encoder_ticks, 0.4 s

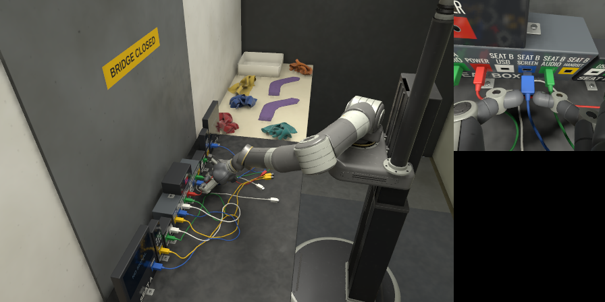R joints -71 81 -59 120 148 43 -15, 670 114 48, 74 -5 -67, -1 -100 6, 13, tips 0 -21 159, 30 122 160, 0 15 161, -30 126 156. Torso joints 866. Camera 225 1206 1047, 24 -78 -58, -96 -27 -3
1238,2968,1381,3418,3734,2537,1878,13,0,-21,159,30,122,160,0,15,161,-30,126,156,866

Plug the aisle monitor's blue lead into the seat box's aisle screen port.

1243,2968,1381,3409,3733,2531,1881,0,0,1,144,30,126,156,0,-17,138,-30,127,155,866
